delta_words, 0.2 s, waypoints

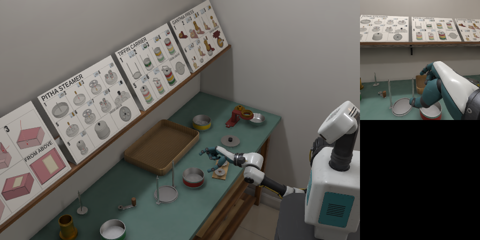R 117 1231 1444, -83 55 -7, -42 -54 73, 49, tips 15 3 124, 16 90 125, 6 44 74, -10 40 66, -21 39 60. Base. Camera 1457, 0 57 82, 100 0 0

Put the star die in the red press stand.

R right 29 down 35 away 15 tipnear 8 cw 4 tipright 4 close 1t500500500i500500500m500500500r500500500l500500500 B500500500
